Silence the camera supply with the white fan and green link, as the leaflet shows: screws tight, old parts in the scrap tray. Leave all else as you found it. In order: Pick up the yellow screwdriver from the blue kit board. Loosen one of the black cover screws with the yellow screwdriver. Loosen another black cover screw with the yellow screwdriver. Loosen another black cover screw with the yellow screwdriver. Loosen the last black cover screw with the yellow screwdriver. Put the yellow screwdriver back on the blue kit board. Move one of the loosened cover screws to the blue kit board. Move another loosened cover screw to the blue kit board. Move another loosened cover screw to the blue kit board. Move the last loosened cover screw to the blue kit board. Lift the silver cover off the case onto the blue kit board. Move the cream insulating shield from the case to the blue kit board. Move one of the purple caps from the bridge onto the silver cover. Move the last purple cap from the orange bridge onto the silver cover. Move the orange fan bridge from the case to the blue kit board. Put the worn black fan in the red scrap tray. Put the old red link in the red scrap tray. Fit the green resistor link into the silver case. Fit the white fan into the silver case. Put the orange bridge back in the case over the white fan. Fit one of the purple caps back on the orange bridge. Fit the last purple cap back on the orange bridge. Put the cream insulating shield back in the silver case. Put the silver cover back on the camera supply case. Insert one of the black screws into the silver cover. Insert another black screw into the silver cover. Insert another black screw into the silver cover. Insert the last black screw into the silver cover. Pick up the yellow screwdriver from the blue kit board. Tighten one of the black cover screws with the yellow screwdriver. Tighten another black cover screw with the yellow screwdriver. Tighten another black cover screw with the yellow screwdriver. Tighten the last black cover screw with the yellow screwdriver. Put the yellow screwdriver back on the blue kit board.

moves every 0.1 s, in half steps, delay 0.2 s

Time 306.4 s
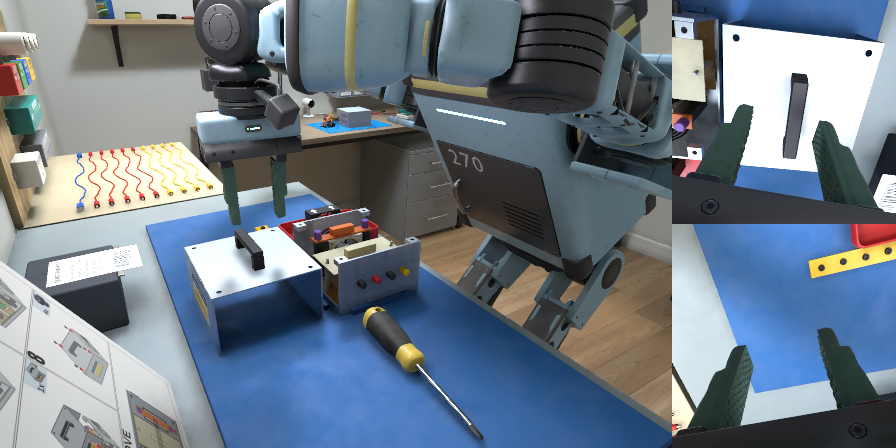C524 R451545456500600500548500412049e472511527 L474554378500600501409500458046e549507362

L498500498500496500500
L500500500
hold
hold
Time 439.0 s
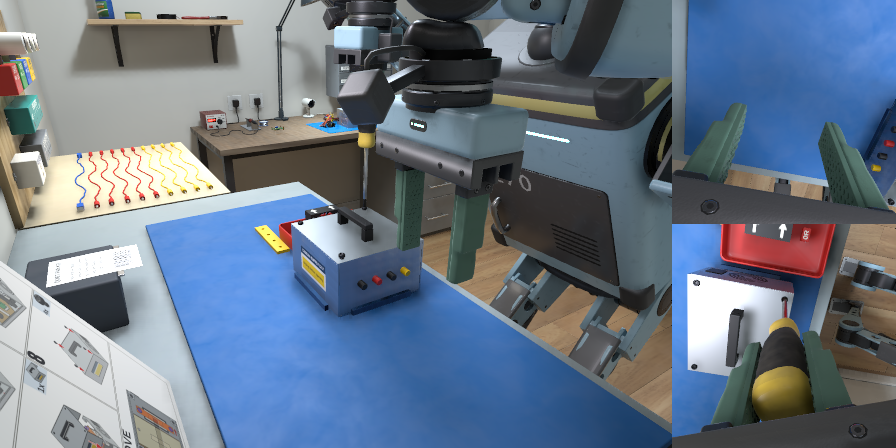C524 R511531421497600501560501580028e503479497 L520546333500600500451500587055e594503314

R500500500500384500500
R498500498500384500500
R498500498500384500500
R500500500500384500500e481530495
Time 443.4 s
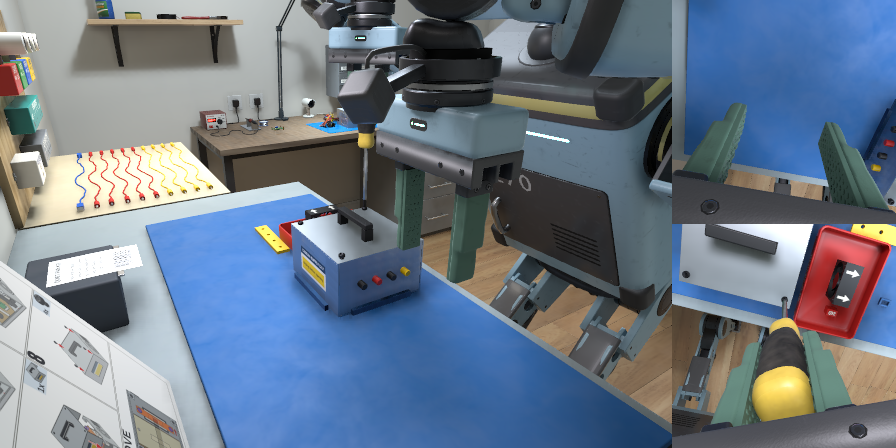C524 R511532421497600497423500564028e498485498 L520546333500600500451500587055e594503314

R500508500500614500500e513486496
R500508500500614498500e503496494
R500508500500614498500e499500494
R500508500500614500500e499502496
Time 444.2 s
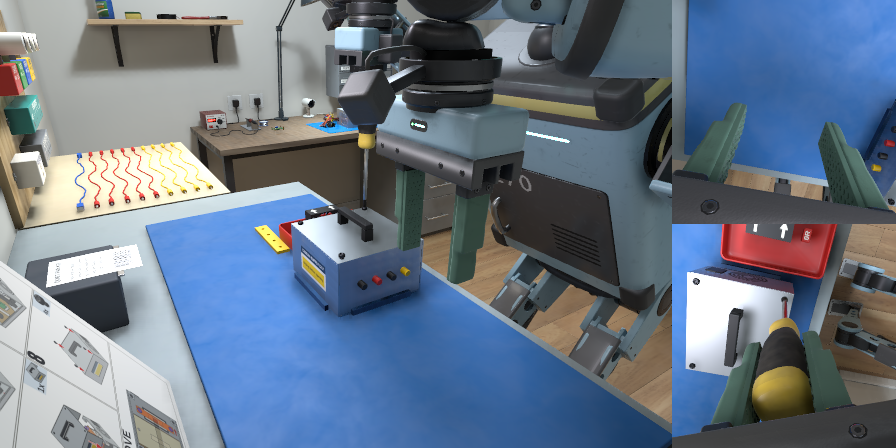C524 R511532421497600501561501579028e503479497 L520546333500600500451500587055e594503314

R498498500500390498500
R498500498500384500500
R500500498500384500500e476532496
R502498500500384500500
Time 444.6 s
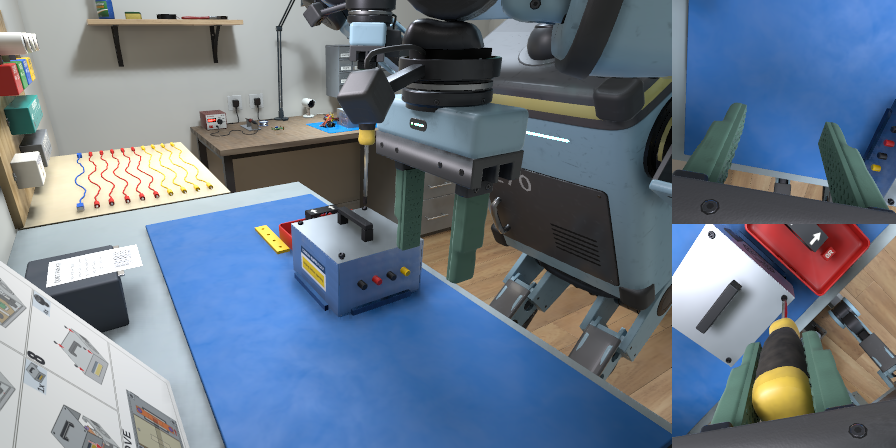C524 R511531421497600500501500600028e499484496 L520546333500600500451500587055e594503314

R502498500500382500500
R500500500500382500500e481532493
R500502498500384500500
R502500500500384500500
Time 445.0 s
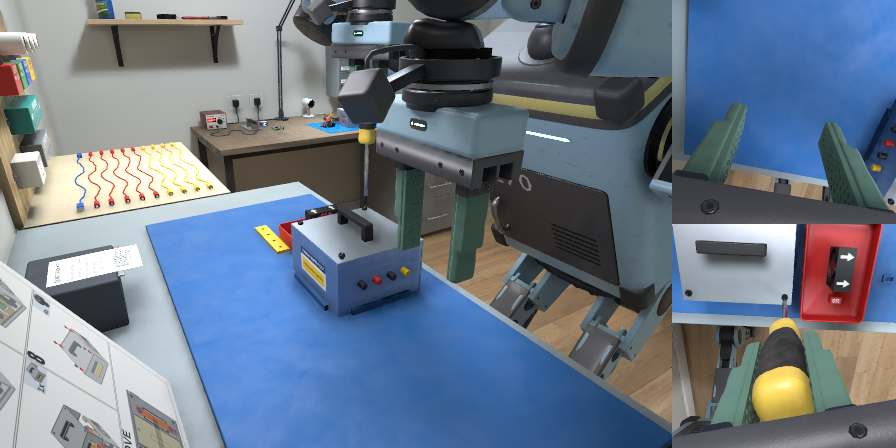C524 R511531421498600498422500563028e494492495 L520546333500600500451500587055e594503314

R500500500500382500500e484532487
R500500500500382500500
R502500500500384500500
R500500500500384500500e489530482
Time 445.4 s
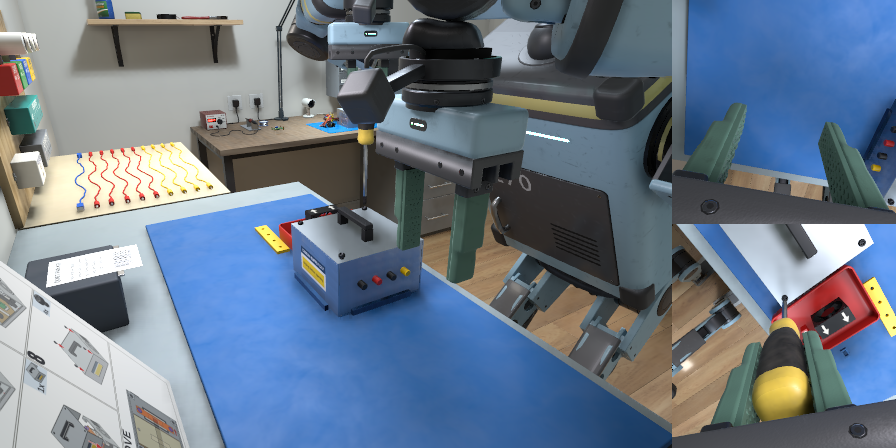C524 R511531421500600497402499479028e490499493 L520546333500600500451500587055e594503314

R500500500502382500500
R500500500502382500500
R502500500500384500500e493524481
R500500502500384500500
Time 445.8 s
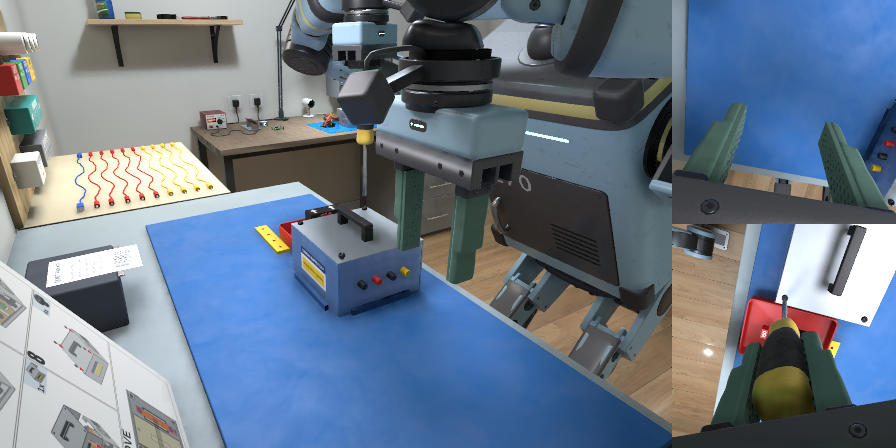C524 R512531421502600499455500411028e487506489 L520546333500600500451500587055e594503314

R500500502500384500500e495524483
R500500500500386500500e500506490
R500500500500388500500e503494496
R500498500500390500500e502492498
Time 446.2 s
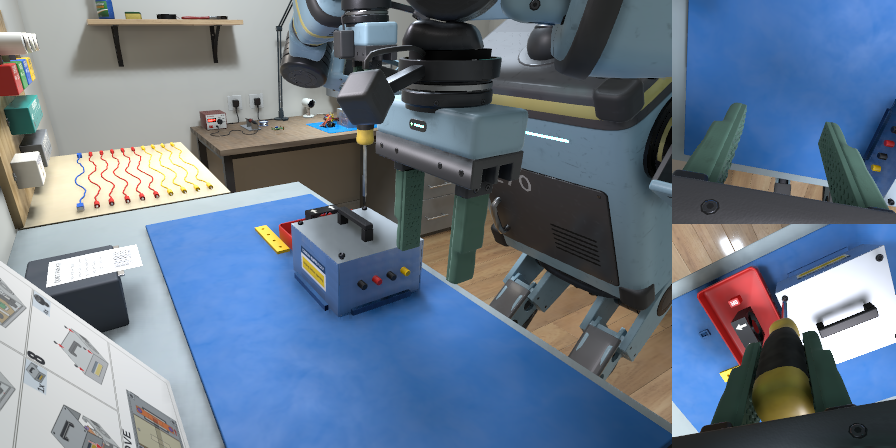C524 R512531421502600501541500409028e485512485 L520546333500600500451500587055e594503314

R500500500500418500500
R500500500500464500500e500500500
hold
hold
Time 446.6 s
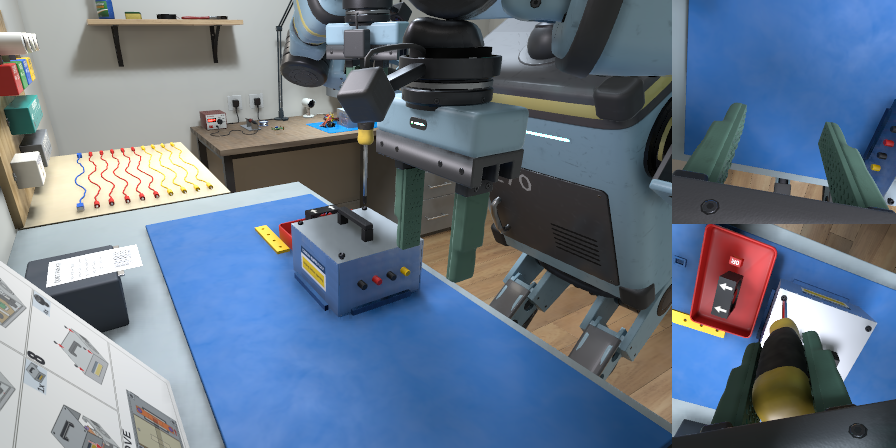C524 R512531421501600502589500455028e486511484 L520546333500600500451500587055e594503314

R500500500500500500500
R500508502e499500506
R500518502500508500500e500496512
R500514500500550500500e503484517
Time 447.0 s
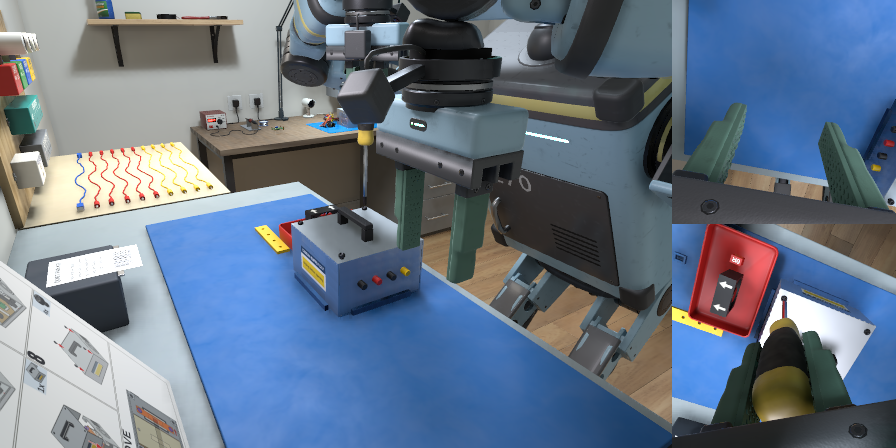C524 R512531421501600502590500456028e486511484 L520546333500600500451500587055e594503314

R500508498500594500500e505478517
R500508498500614500500e507476519
R500508498500618500500e507478519
R500508500500618500500e509474520
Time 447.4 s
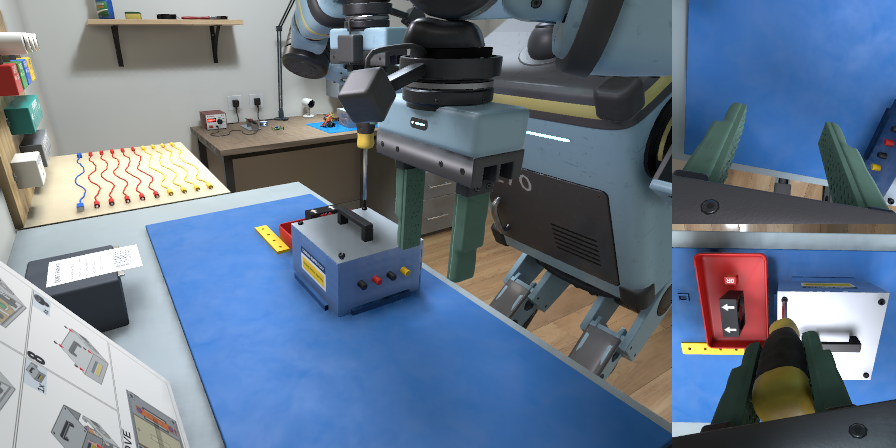C524 R512532421502600501559500419028e486508487 L520546333500600500451500587055e594503314

R498508500500618500500e511472520
R498508500500618500500e511472518
R498508500502618500500e511474516
R498508500502618500500e514470514
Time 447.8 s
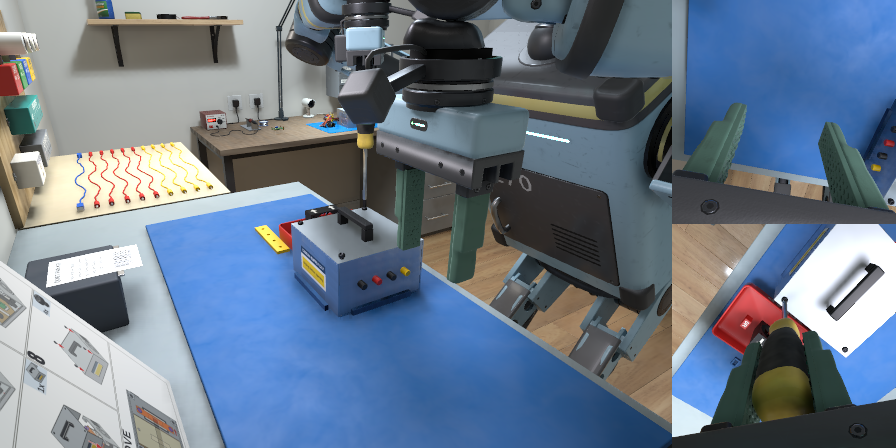C524 R512532421502600498474499403028e489502492 L520546333500600500451500587055e594503314

R500508500502618500500e516470513
R500508500502620500500e516470513
R500508500500620500500e518468511
R498508500500618498500e521468510
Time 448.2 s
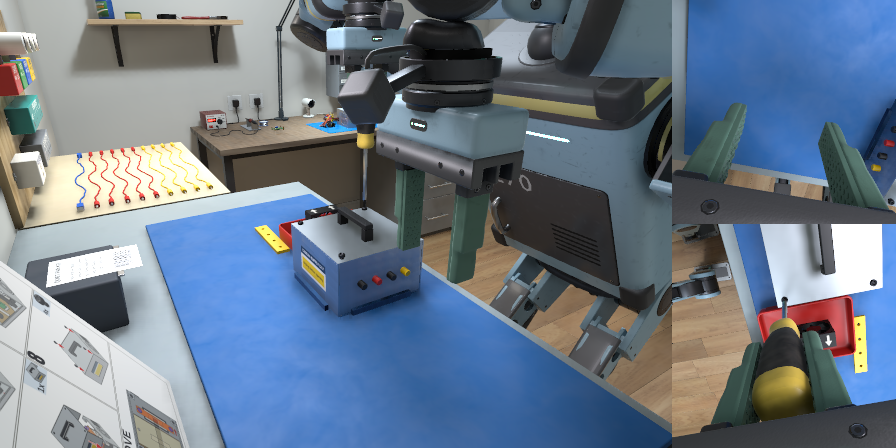C524 R512532421500600497409499459028e492495495 L520546333500600500451500587055e594503314

R498508500500618498500e521468508
R500508500502618500500e524466504
R500508500502618500500e526466502
R500508502500618500500e526468502
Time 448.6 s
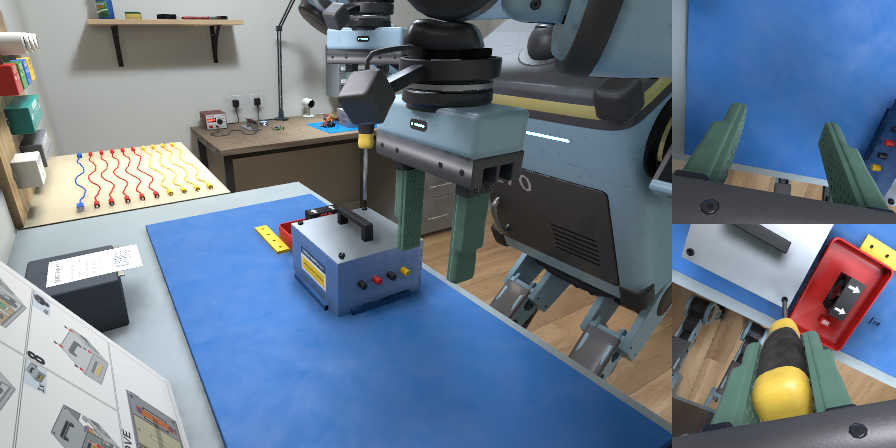C524 R511532421498600497411500546028e496488497 L520546333500600500451500587055e594503314

R500508502500618500500
R500508502500616498500e515482496
R500508500500614498500e503496492
R500508500502616500500e499500492
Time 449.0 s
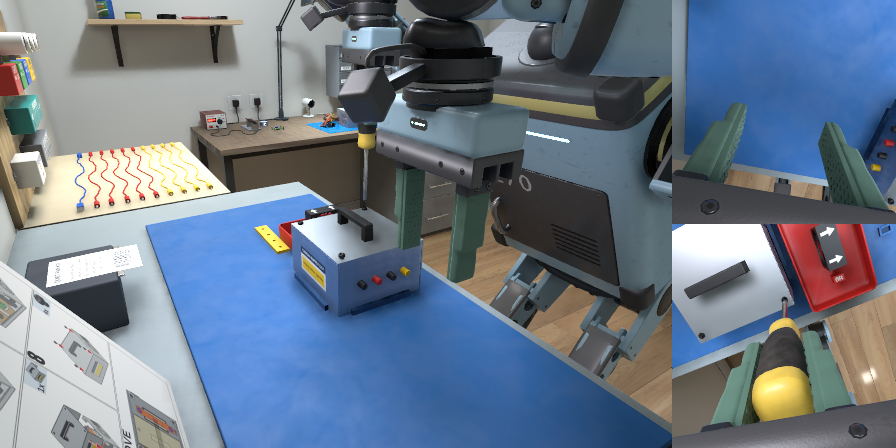C524 R511532421497600498480501598028e502480498 L520546333500600500451500587055e594503314

R500508500500612500500e499500494
R500500500500574500500e498502498
R500492500500522500500
R500488500500460500500
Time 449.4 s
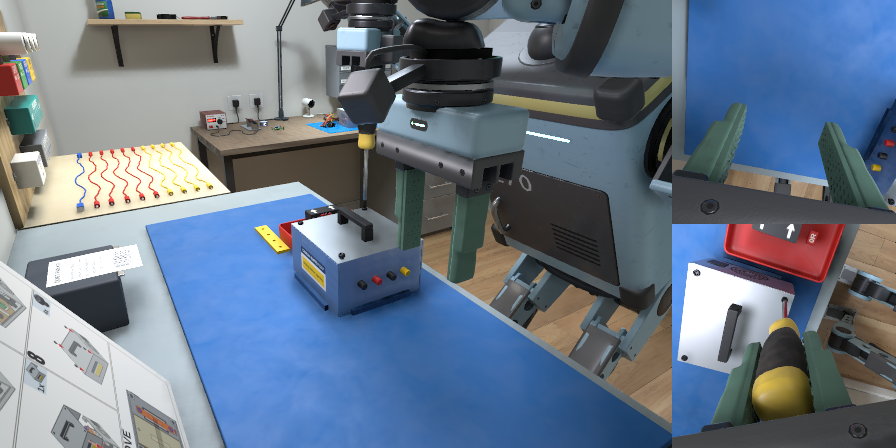C524 R511532421497600501557501582028e503479497 L520546333500600500451500587055e594503314

R500492500500410500500
R500500500500388500500
R500500498500384498500
R500500498502384498500e477532494
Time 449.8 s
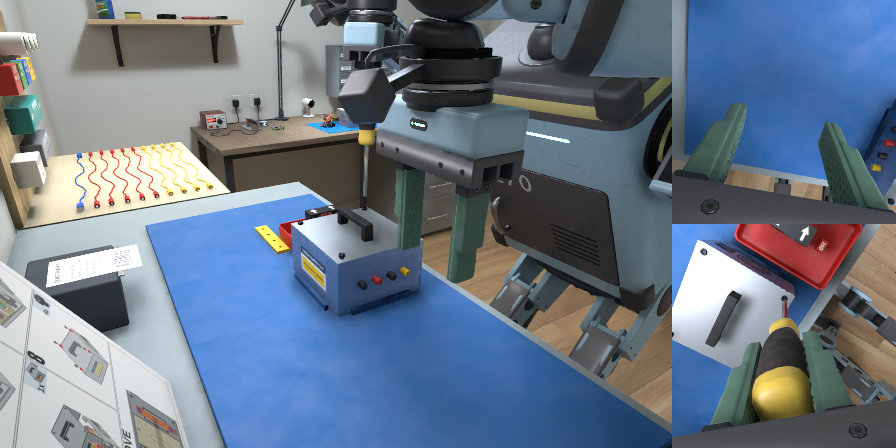C524 R511531421497600500520501598028e500482497 L520546333500600500451500587055e594503314

R500500500500384500500
R500500500500384500500
R500500500500384500500e481532493
R500500498500384500500
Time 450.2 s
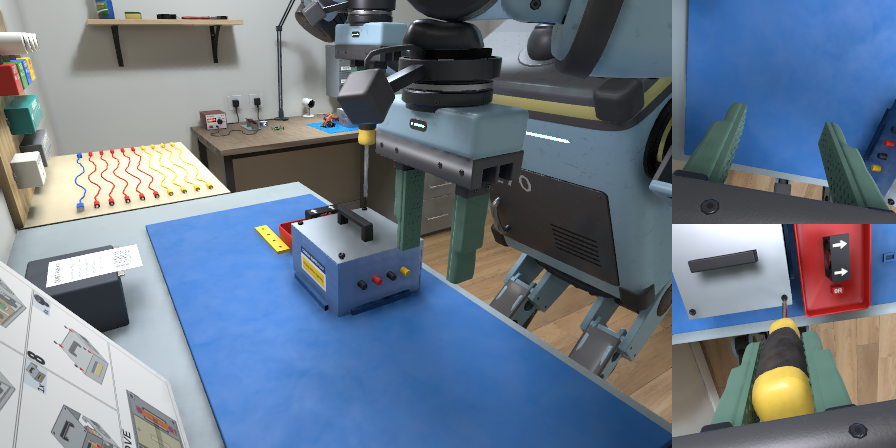C524 R511531421498600498437500578028e495490495 L520546333500600500451500587055e594503314

R502500500500382500500
R500500500500382500500e484532487
R500500500500384500500
R502500500500384500500e489528484
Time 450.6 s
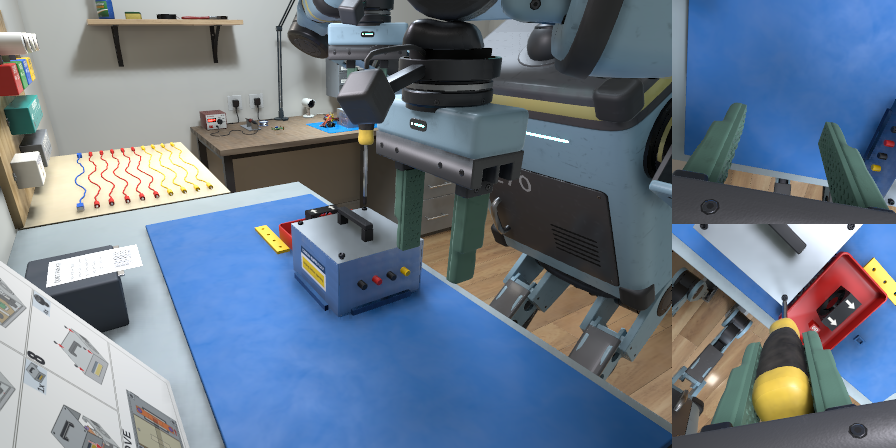C524 R511531421500600497400500499028e490498493 L520546333500600500451500587055e594503314

R502500500500382500500
R500498500500382500500
R500500500500384500500e491526480
R500500500502384500500
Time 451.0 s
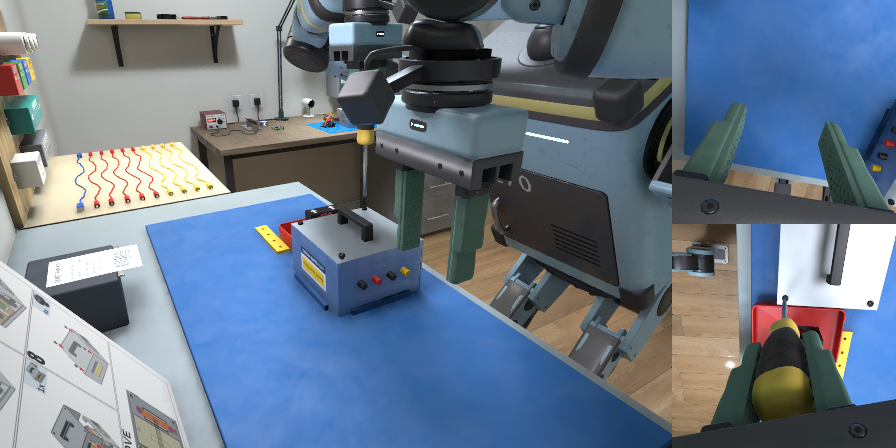C524 R512531421502600498438499421028e488505490 L520546333500600500451500587055e594503314

R500500500502382500500
R500502500500384500500e495524483
R500500500500388500500e499506494
R500498502500388500500e502494498
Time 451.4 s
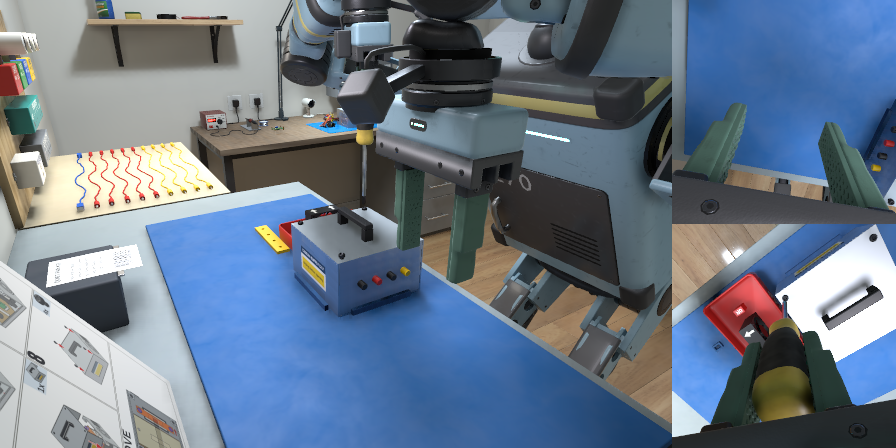C524 R512531421502600500522500403028e486511485 L520546333500600500451500587055e594503314

R500500502500390500500e502494500
R500500500500422500500e502494500
R500498500500468500500
hold
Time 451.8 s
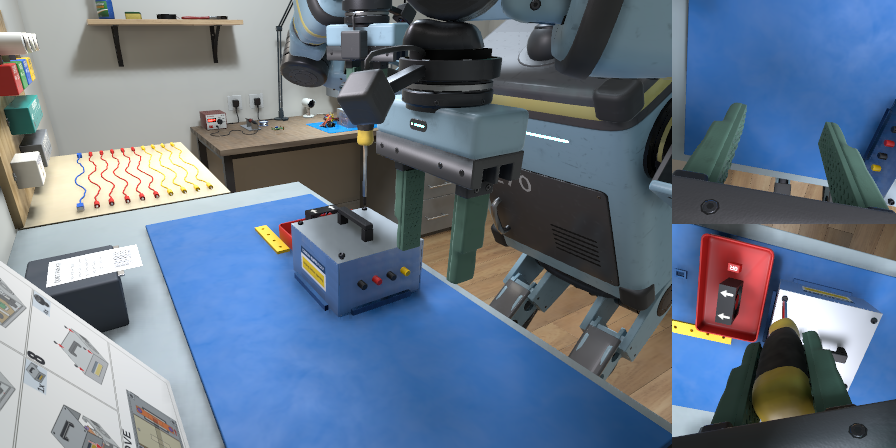C524 R511531422501600502586500449028e486512484 L520546333500600500451500587055e594503314

R500500500500500500500
hold
R500508500
R500516500e498500510
R500516500500528500500e509462528
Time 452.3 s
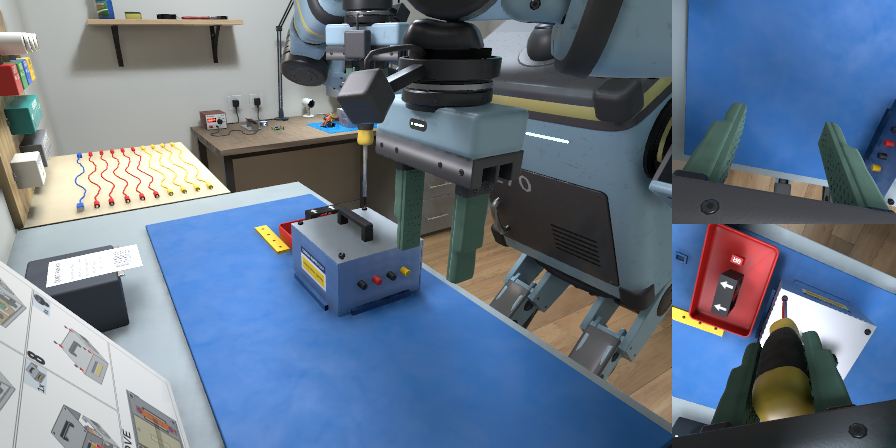C524 R511531421501600502590500456028e486511484 L520546333500600500451500587055e594503314

R502510500500568500500e523426542
R500510500500590500500e522440536
R500510500502594500500e515466521
R500510500502594498500e510478514
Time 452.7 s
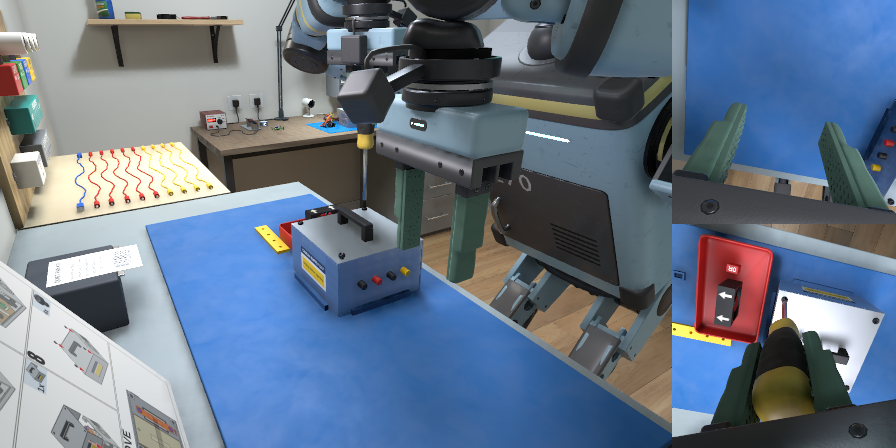C524 R512532422501600501576500435028e488503490 L520546333500600500451500587055e594503314

R500510500500596500500e506486511
R500510500500596500500
R498510500502596498500
R498510500502596498500
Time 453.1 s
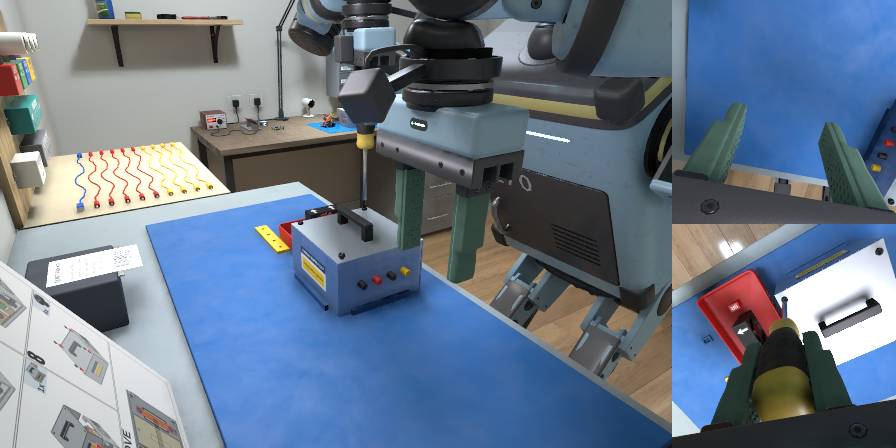C524 R512532421502600499515499401028e491497493 L520546333500600500451500587055e594503314

R500510500502596500500e514476511
R500510500502596500500e509484508
R500510500500596500500e501498504
R498510500500596498500e496508499
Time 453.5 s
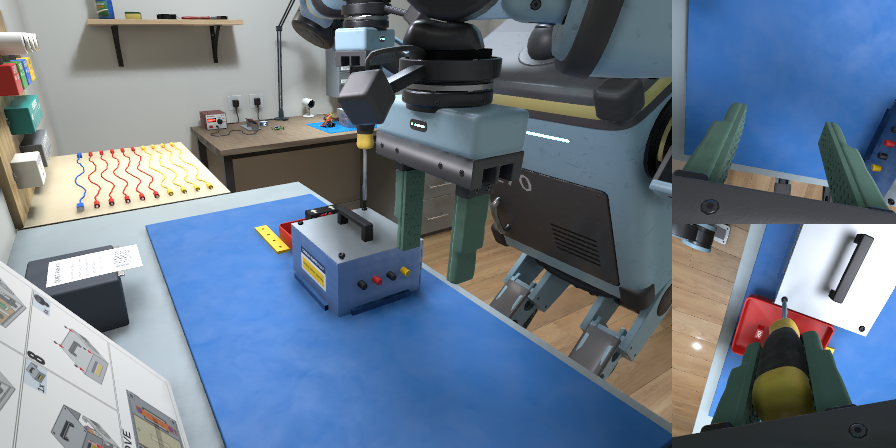C524 R512532421502600498446499416028e493492496 L520546333500600500451500587055e594503314

R498510500500594498500e500502500
R500508500500568498500
hold
R500508500502506500500
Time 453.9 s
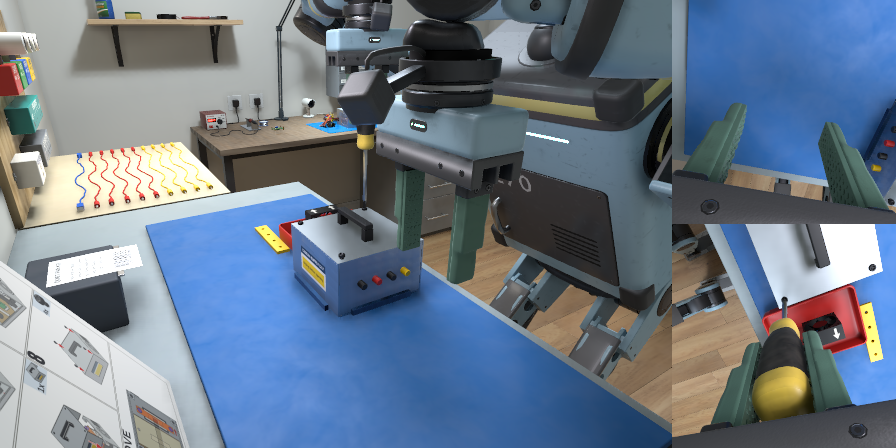C524 R511533421500600497404499472028e494492496 L520546333500600500451500587055e594503314

hold
R500508502500502498500
R500508502500532498500
R500508502500572500500e500498500
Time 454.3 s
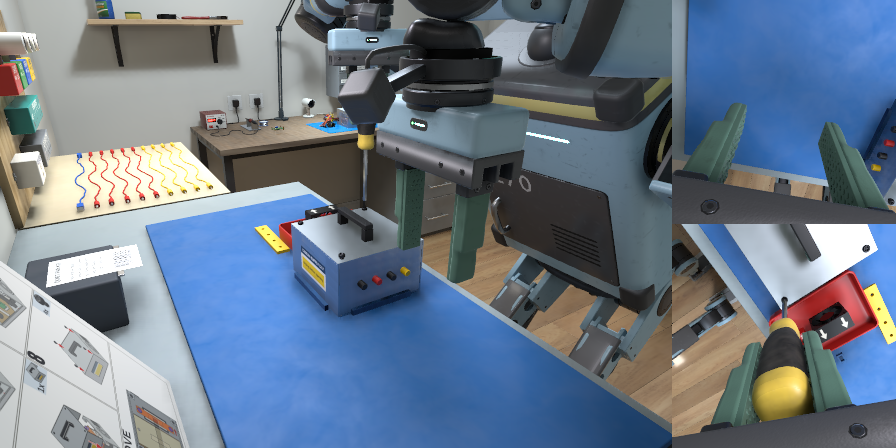C524 R511533421500600497401499485028e494491496 L520546333500600500451500587055e594503314

R500508500502594500500e499500496
R500508500502600498500e497504495
R500508500500574498500e498502498
R500508502500532498500
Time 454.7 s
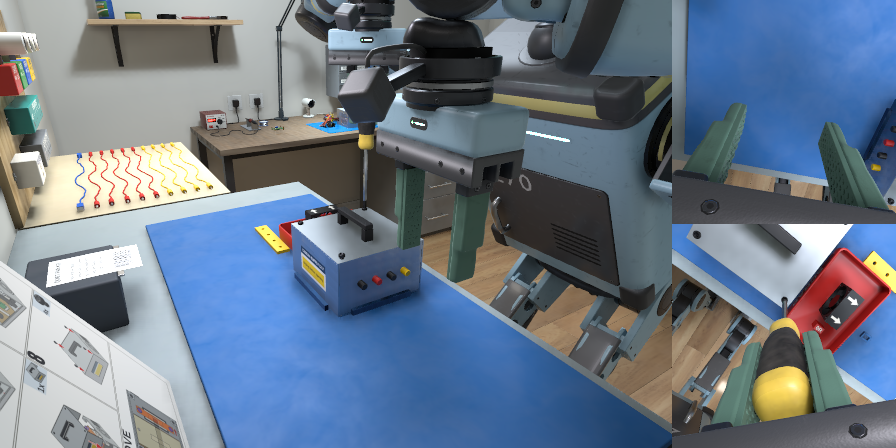C524 R511533421498600496404499528028e495490497 L520546333500600500451500587055e594503314

hold
R500508500
R500508500502506498500
R500508500502534498500e497506495
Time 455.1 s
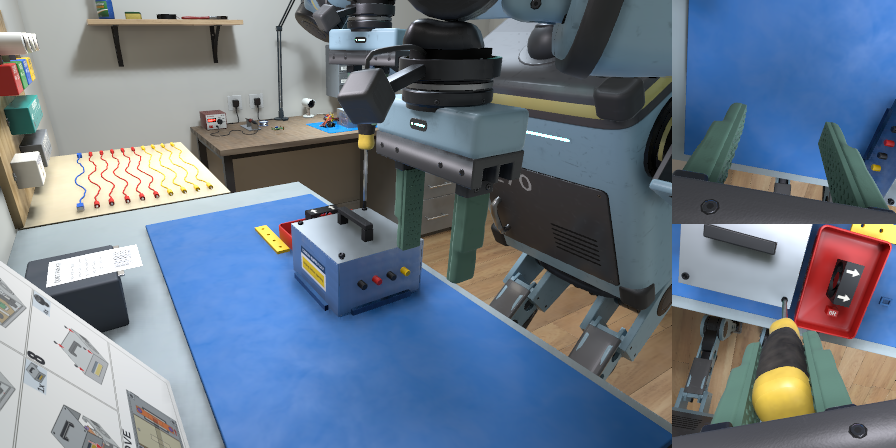C524 R511533421498600497417500556028e495490497 L520546333500600500451500587055e594503314

R500508500500572498500e499504496
R500508500500566498500e500500498
R500508500500534500500
hold
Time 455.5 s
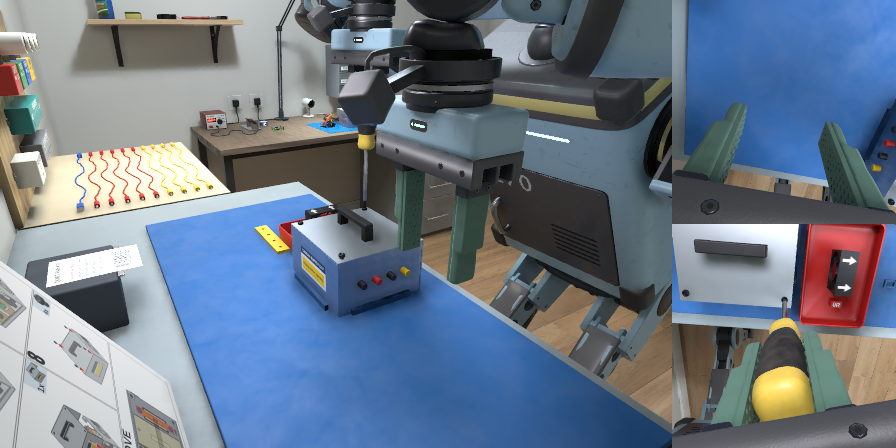C524 R511533421497600498434500575028e495490496 L520546333500600500451500587055e594503314

hold
R500508500500546498500e494508497
R500508500500582498500e499502496
R500508500500562498500
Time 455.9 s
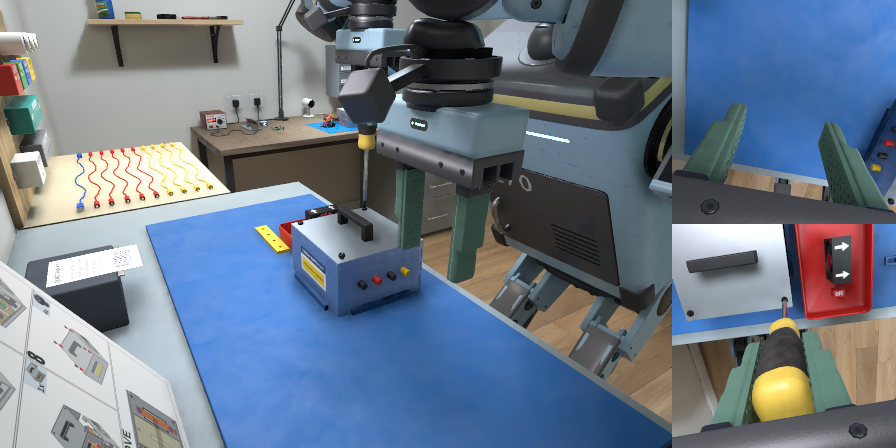C524 R511533421497600498445500583028e495490496 L520546333500600500451500587055e594503314

hold
hold
hold
R500508500500498498500
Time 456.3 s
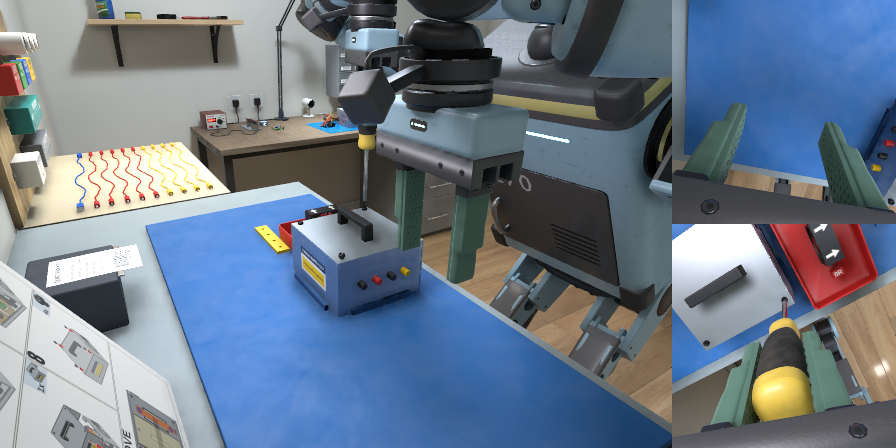C524 R511533421496600499479500598028e495490496 L520546333500600500451500587055e594503314

R500504500500490498500
R500494500500490498500
R500482500
R500482500500498500500
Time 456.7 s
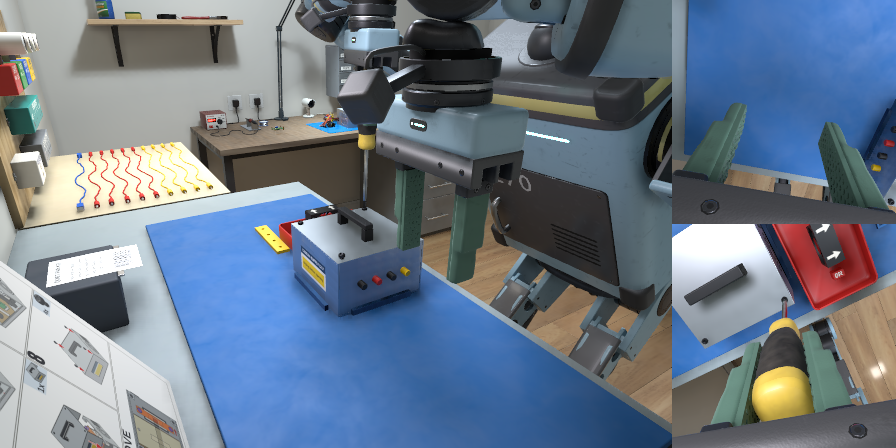C524 R511533421497600499475501597028e495490496 L520546333500600500451500587055e594503314

hold
R500498500
hold
R500498500500492500500
R503494496500456500500
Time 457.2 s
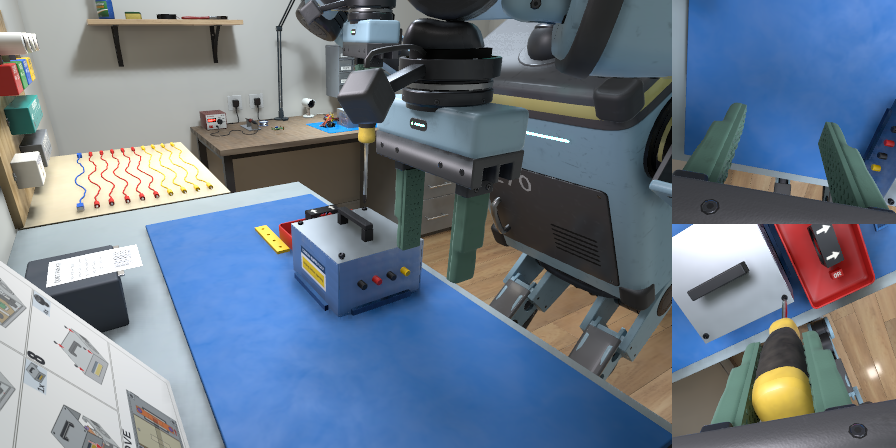C524 R511530421497600499473501596028e495489495 L520546333500600500451500587055e594503314

R503488492500416500500
R506488489500396500500e489518480
R509490485500394500500
R512492480500394500500
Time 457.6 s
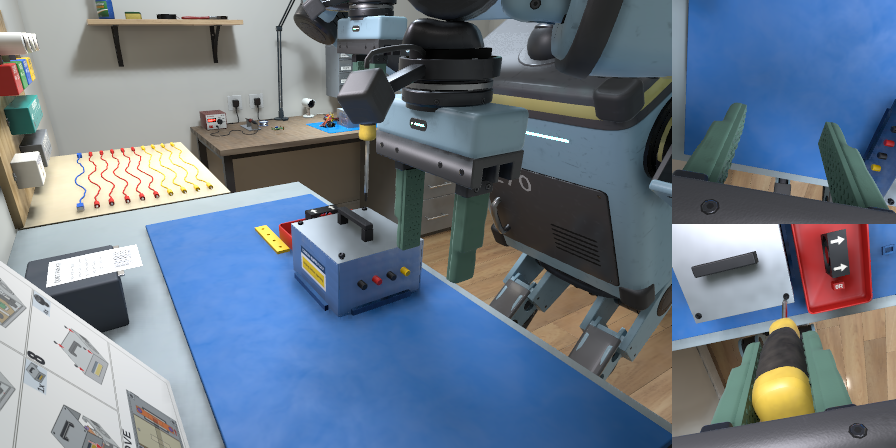C524 R512529421497600498443500582028e494492494 L520546333500600500451500587055e594503314

R514494476500394500500
R515494472500392500500
R517494470500392500500e497518455
R519494469500394500500e502514454
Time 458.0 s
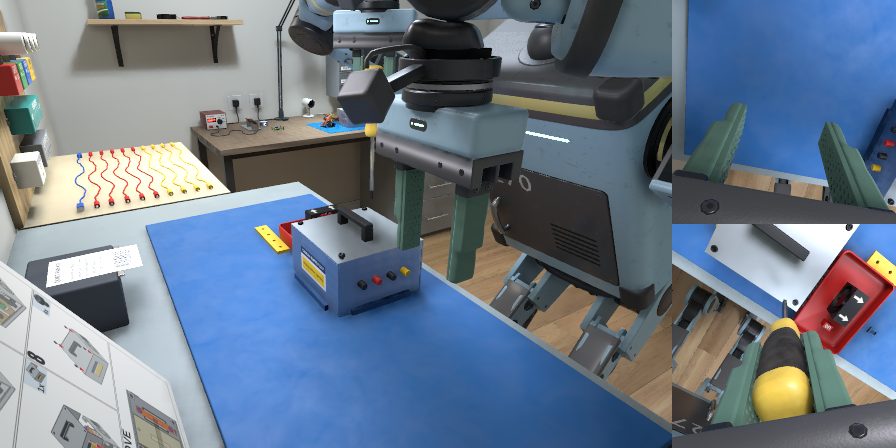C524 R514527416499600497401500515028e491497487 L520546333500600500451500587055e594503314

R520494467500394500500e504512452
R520496467500396500500e509500459
R518498466500398500500e511500459
R517500468500398500500e511504459
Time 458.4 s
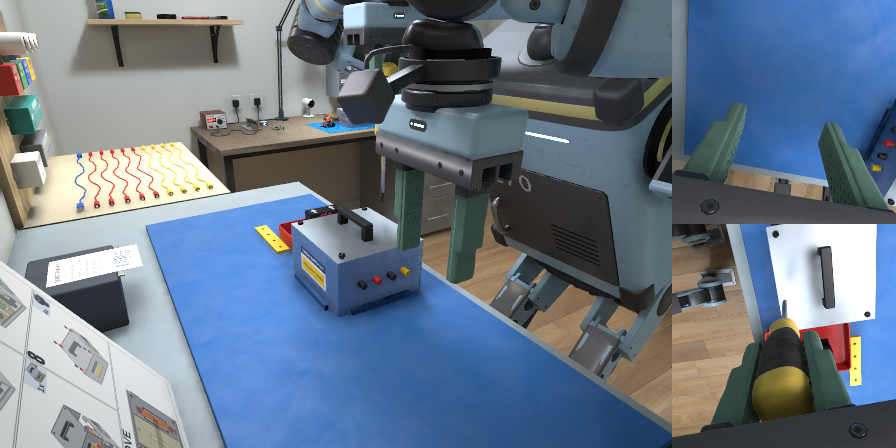C524 R518525409501600498422500438028e491501476 L520546333500600500451500587055e594503314

R517500468500398500500e514498464
R517498468500398500500e514500464
R517500470500398500500e516496468
R516502474500398500500e513500470
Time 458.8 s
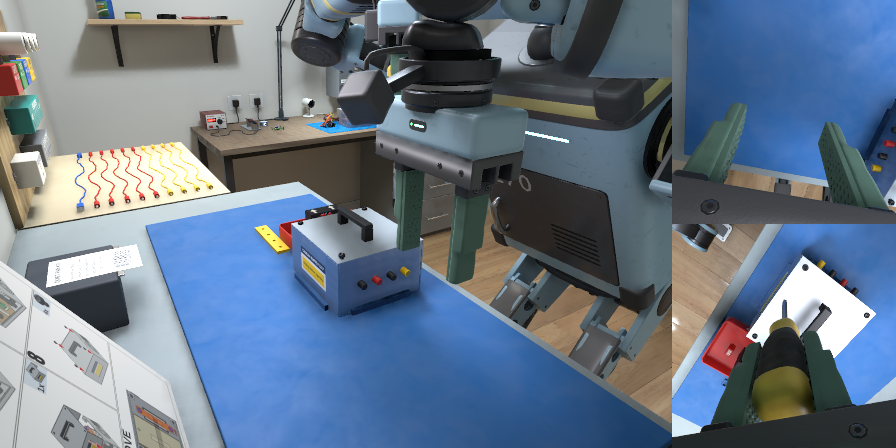C524 R522525402502600500488500401028e494500468 L520546333500600500451500587055e594503314

R514504476498398500500e513498474
R512506480498398500500e512496478
R509506483500398500500e513490486
R506506487500398500500e509498485
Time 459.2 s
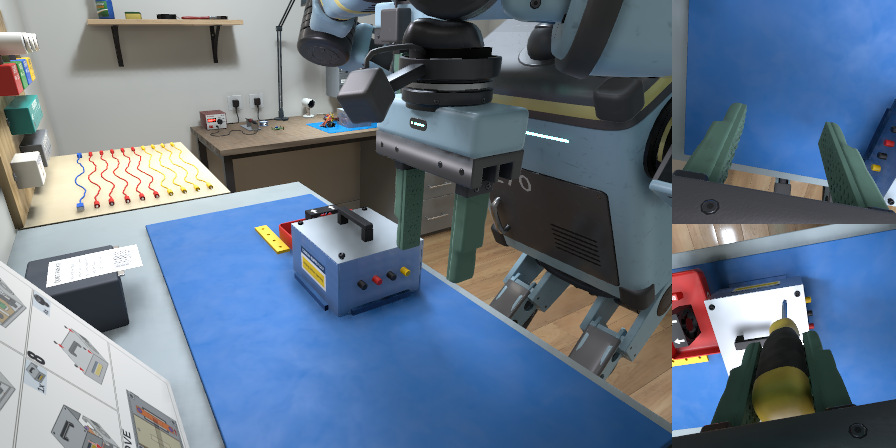C524 R525526396502600501561500421028e497500461 L520546333500600500451500587055e594503314

R504508490500396500500e501516484
R503510494500418500500e498518486
R500506498500460500500
hold
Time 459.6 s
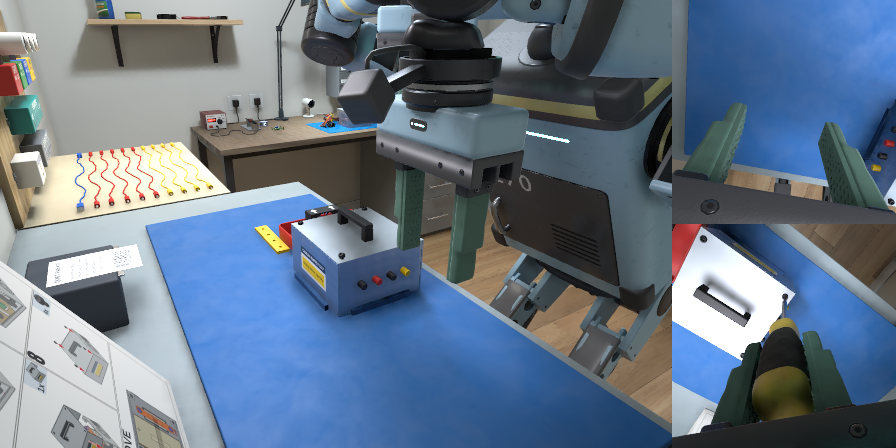C524 R527527393500600502599500487028e498501457 L520546333500600500451500587055e594503314

hold
hold
R500508500
R500518502e497498508
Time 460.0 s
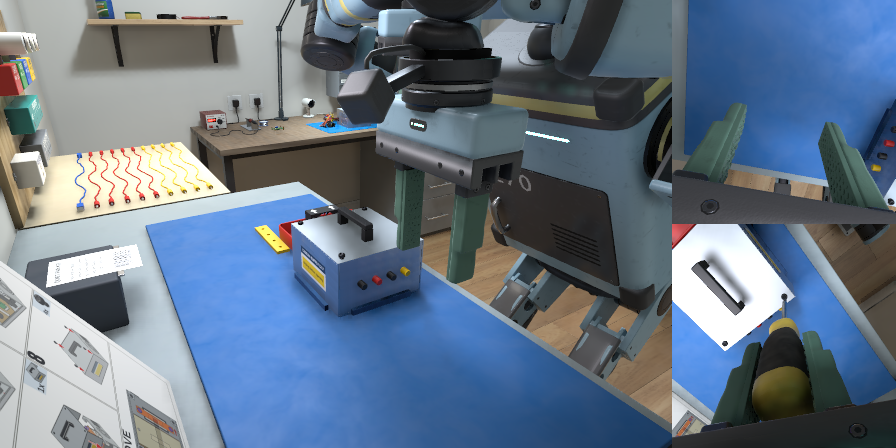C524 R527528393499600502600500505028e498502457 L520546333500600500451500587055e594503314

R500522502e496496512
R500520502500508500500e498492510
R500514500500548500500e500488510
R502508500500590500500e504480513
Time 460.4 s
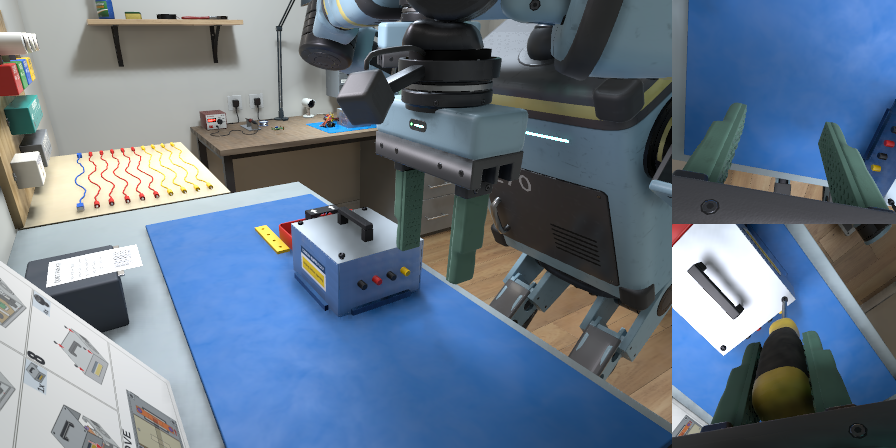C524 R527532393500600502600500504028e498502458 L520546333500600500451500587055e594503314

R500508500500612500500e506476513
R500508498502616500500e508476513
R500508498502610500500e508476513
R500508500500604500500
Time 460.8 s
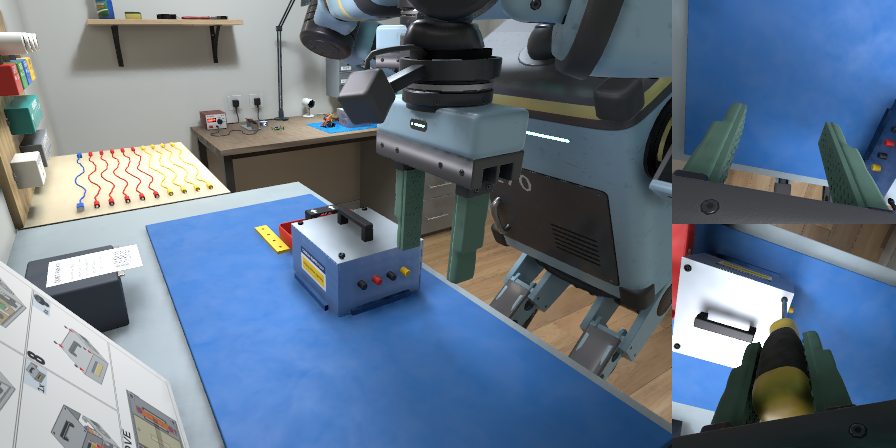C524 R527532393501600501580500441028e498497461 L520546333500600500451500587055e594503314

R500508500500606500500
R500508500500612500500
R500508500502614500500
R500510500502616498500
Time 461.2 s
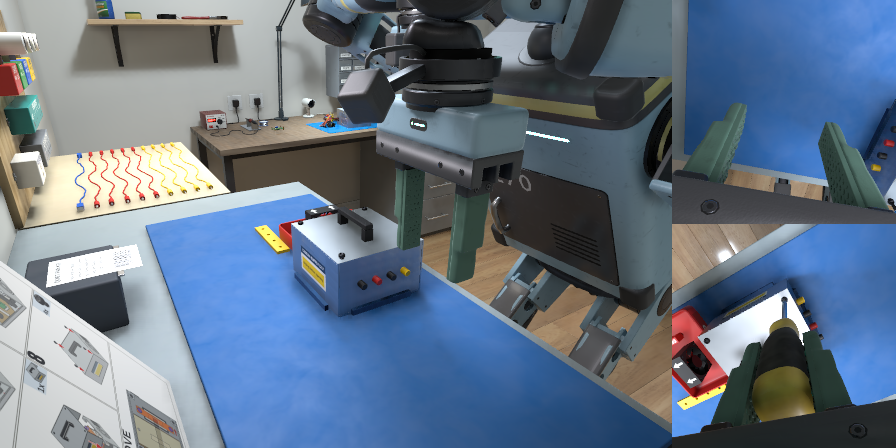C524 R527532393502600499512499401028e500492464 L520546333500600500451500587055e594503314

R500510500502616498500e518468513
R500510500502616500500e524464512
R500510500502616500500e527464511
R500510500502616500500e529464509
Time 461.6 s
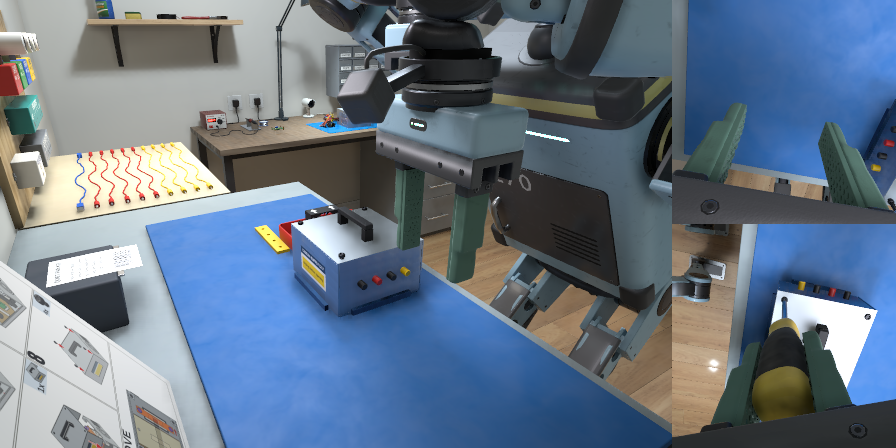C524 R527532393501600497432499427028e504485467 L520546333500600500451500587055e594503314

R500510500502616500500e534464506
R500510500502616500500e536466504
R500510500502616500500e524478500
R500510502502616500500e509494495
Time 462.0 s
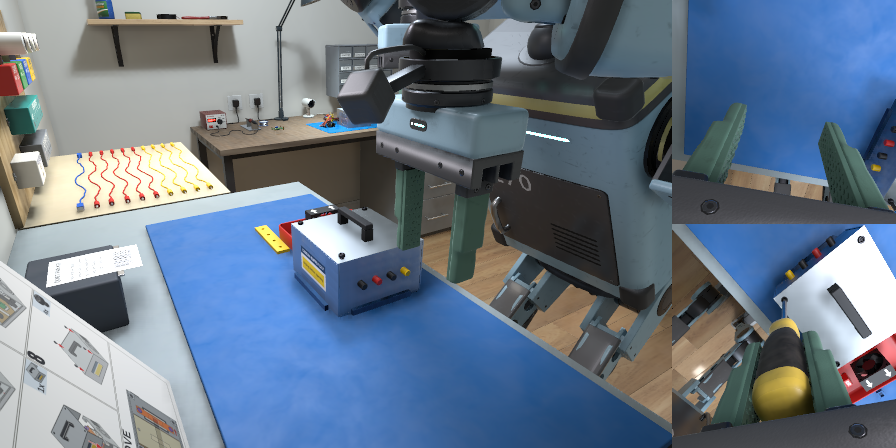C524 R527532393499600496400499495028e510477469 L520546333500600500451500587055e594503314

R500510502500616498500e501502494
R500510502500616498500e501502494
R500510500502616498500e501502492
R500510500502616498500e500504490
